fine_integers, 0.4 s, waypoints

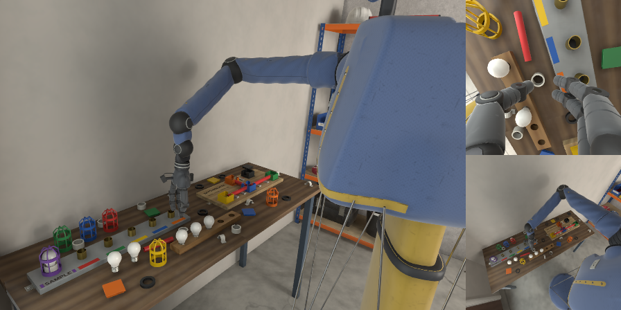R 689 -100 114, 5 5 -100, 65 -76 0, 36, tips 0 -30 177, 15 28 178, -15 28 178. Base. Camera 239 964 744, 21 -92 -32, -97 -23 5
68904,-10021,11353,-29224,-10794,-1005,3559,0,-2979,17661,1517,2836,17791,-1517,2823,17773,0,0,0

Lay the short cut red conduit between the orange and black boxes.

71931,366,8833,-28015,-13371,-1215,3553,0,-2923,17668,1517,2847,17785,-1517,2853,17767,-1,-3,-2
